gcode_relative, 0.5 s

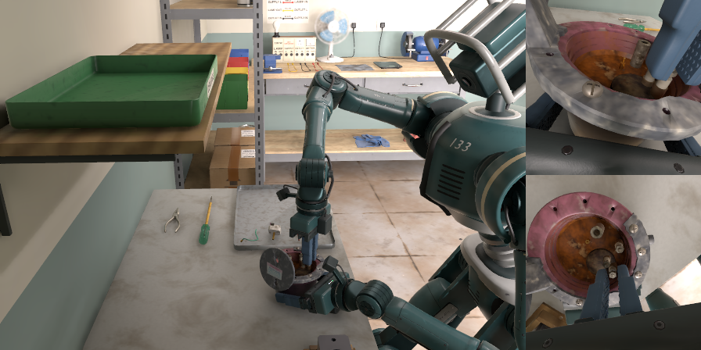R 417 29 99, 0 1 -100, -58 -81 -1, 12. L 449 35 24, 70 -65 -29, -68 -74 2, 99. Base. Camera 568 956 703, -4 -92 -39, -100 5 -1

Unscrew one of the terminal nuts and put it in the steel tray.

T1 G91 G1 X-0.9 Y-1.5 Z0.1 A0.1 B-0.1 C27.3 S0.4
T2 G91 G1 X0.0 Y0.0 Z0.0 A0.0 B0.0 C0.0 S88.9
